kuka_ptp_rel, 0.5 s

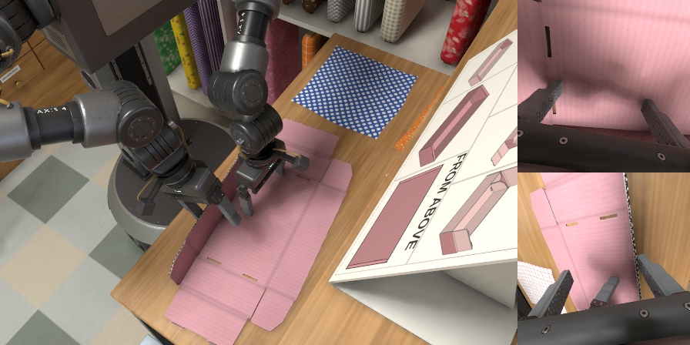R joints 107 36 -118 120 -57 -19 63, 542 -214 84, 41 12 -91, -87 -26 -42, 89. L joints 101 -20 -129 64 -54 27 -172, 540 -80 15, 1 0 -100, 15 -99 0, 110. Torso joints 626. Base. Camera 954 -442 887, -43 37 -83, 73 68 -8

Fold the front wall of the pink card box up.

R: PTP_REL {A1 -0.40, A2 1.21, A3 -0.34, A4 3.13, A5 -0.39, A6 -2.07, A7 1.37}
R: GRIP(88.8)
L: PTP_REL {A1 0.12, A2 0.01, A3 0.06, A4 0.06, A5 -0.05, A6 0.05, A7 0.02}
